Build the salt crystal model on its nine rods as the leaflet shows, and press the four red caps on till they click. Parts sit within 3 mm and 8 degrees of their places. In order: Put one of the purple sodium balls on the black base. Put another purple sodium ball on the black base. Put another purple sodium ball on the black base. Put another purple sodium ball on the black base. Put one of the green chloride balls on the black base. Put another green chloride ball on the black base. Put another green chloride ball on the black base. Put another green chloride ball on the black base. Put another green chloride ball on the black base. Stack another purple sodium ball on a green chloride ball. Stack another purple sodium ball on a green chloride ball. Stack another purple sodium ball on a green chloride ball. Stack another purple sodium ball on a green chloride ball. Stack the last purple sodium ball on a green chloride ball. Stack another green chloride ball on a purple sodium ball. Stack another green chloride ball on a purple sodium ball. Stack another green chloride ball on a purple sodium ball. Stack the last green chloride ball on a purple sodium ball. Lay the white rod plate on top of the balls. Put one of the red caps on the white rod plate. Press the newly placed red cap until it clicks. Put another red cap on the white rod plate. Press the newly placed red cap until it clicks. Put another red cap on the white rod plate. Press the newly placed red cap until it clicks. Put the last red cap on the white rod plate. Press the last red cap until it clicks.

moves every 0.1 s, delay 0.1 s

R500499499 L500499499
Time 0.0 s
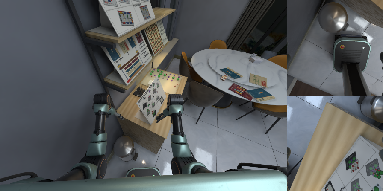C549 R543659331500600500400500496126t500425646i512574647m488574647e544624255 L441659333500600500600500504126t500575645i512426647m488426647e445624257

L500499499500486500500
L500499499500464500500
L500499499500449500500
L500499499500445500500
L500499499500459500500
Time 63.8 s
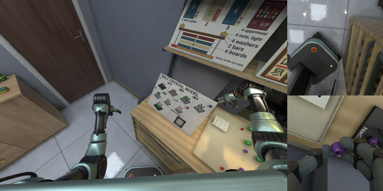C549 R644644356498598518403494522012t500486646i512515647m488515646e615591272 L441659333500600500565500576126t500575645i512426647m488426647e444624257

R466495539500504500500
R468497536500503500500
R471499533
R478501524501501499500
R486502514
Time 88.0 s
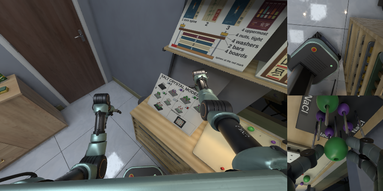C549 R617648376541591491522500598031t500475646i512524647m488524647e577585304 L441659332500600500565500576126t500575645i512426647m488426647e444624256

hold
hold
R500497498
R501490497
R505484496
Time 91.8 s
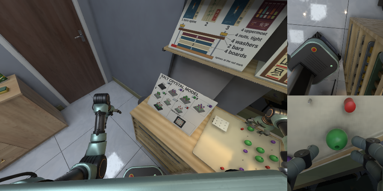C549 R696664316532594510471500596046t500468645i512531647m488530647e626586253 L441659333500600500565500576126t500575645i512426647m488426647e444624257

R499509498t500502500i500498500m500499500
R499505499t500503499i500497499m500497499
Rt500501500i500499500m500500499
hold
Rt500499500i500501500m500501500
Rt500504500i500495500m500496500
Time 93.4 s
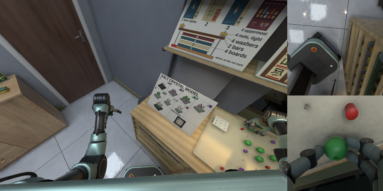C549 R696667316532594510470500595029t500477645i512523646m488522647e624588255 L441659333500600500565500576126t500575645i512426647m488426647e444624257

R499480499
R495476501
R489474506
R480477515
R471481524
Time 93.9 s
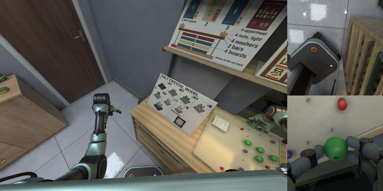C549 R694657318533594510470500595029t500477645i512523647m488522646e628583250 L441659333500600500565500576126t500575645i512426647m488426647e444624257

R463484531
R461487533m500497499
R461487533t500504499
R461488532
R460487533i500495499
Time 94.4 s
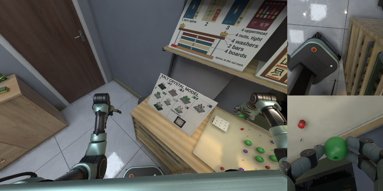C549 R674649336533594510470500595028t500477645i512522647m488522646e625588255 L441659333500600500565500576126t500575645i512426647m488426647e444624257

R460487533
R461488533
R461488532t500505499
R460488533
R460489534
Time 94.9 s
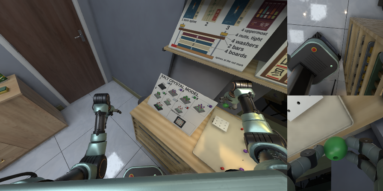C549 R653643355532594510470500595028t500477645i512522647m488522646e612595270 L441659333500600500565500576126t500575645i512426647m488426647e444624257

R460491533
R460492533
R460494533
R460495533
R461497532
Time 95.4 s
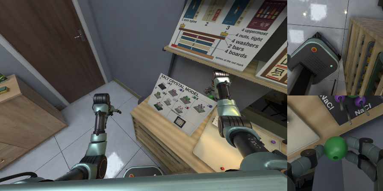C549 R631640374532594510470500595028t500477645i512522647m488522646e595595289 L441659332500600500565500576126t500575645i512426647m488426647e444624256

R467500527
R474503520
R483505513
R491505506
R497502501
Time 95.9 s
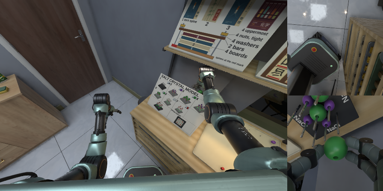C549 R618642386533594510470500595028t500477645i512522647m488522646e582587301 L441659332500600500565500576126t500575645i512426647m488426647e445624256

hold
hold
R499499498
hold
hold
R499499498
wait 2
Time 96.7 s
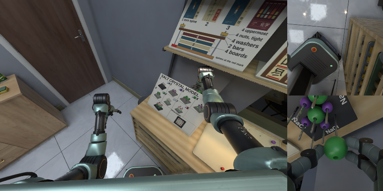C549 R617642386533594510470500595028t500477645i512522647m488522646e581587302 L441659332500600500565500576126t500575645i512426647m488426647e444624256

hold
R499502499
R499505500
R499506500
R499505499
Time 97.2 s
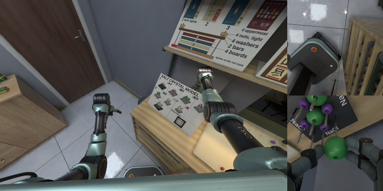C549 R617644386533594510470500595028t500477645i512522647m488522646e580586302 L441659332500600500565500576126t500575645i512426647m488426647e444624256

R499507498
R499508498
R499509498
R499508498
R499504498
